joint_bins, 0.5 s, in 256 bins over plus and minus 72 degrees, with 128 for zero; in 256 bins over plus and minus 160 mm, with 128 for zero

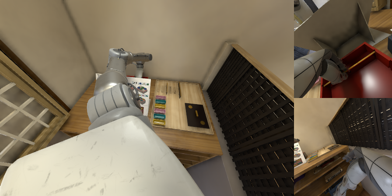R joints -60 5 10 138 91 -68 -27, 138 -165 56, 0 85 -52, 99 8 14, 104, tips 9 -10 133, 25 112 135, 6 113 135, -11 113 131. L joints 20 81 -40 53 113 -101 -151, 319 757 88, 0 3 -100, 53 85 2, 0, tips 17 -42 134, 25 -57 136, 7 -58 135, -11 -47 60. Torso joints 848. Base. Head 64 48. Camera 85 74 695, 29 60 -75, 90 -43 0

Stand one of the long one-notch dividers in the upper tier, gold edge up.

128 128 128 128 128 128 128 255 128 128 128 128 128 128 128 128 128 128 128 128 128 128 128 128 128 128 128 32 129 153 134 130 113 133 129 116 130 128 128 128 128 128 128 128 128 128
